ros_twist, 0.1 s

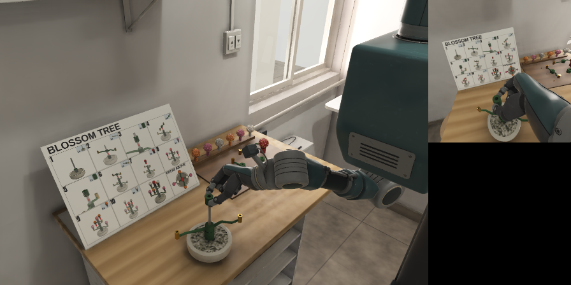R 355 177 177, 34 62 -71, 88 -47 1, 7, tips 15 31 124, 16 62 125, 7 44 67, -10 42 59, -22 41 54. Camera -97 619 703, 61 -61 -50, -70 -71 1

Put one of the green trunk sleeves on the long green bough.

twist: {linear: {x: 0.001, y: 0.001, z: -0.141}, angular: {x: 0.00, y: 0.00, z: 0.00}}
gripper: {position: 0.000}
thumb: {thumb_x: 0.000, thumb_y: 0.000, thumb_z: 0.000}
index: {index_x: 0.000, index_y: 0.000, index_z: 0.000}
middle: {middle_x: 0.000, middle_y: 0.000, middle_z: 0.000}
ring: {ring_x: 0.000, ring_y: 0.000, ring_z: 0.000}
little: {little_x: 0.000, little_y: 0.000, little_z: 0.000}
